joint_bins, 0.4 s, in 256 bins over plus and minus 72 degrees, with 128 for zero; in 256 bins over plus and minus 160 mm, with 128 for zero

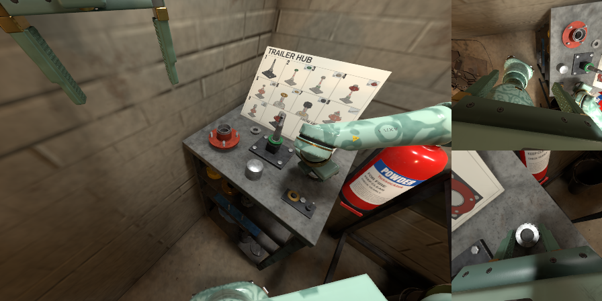R joints 114 60 -122 130 -154 117 111, 409 -355 18, 11 -48 -87, -98 -22 -1, 49. L joints 147 25 -96 96 -90 122 -132, 406 82 344, 2 -1 -100, 30 -95 1, 110. Torso joints 258. Base. Camera 179 -14 431, 67 -12 -73, -17 -98 0

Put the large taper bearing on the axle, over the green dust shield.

141 124 134 126 138 138 117 89 128 128 128 128 128 128 128 255 128 128 128 128
